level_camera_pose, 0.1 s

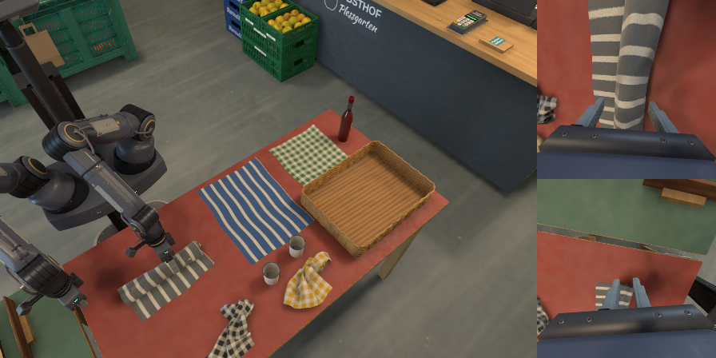R -565 1044 329, 0 100 0, -80 0 60, 22. L -354 1165 501, 17 96 -22, -59 28 76, 78. Base. Camera 1216, -1 80 59, 100 1 0
R359761332500600500420500560022 L411791375517596478441528576078 B500500500

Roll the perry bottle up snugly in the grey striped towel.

L411791376518596477441529575078
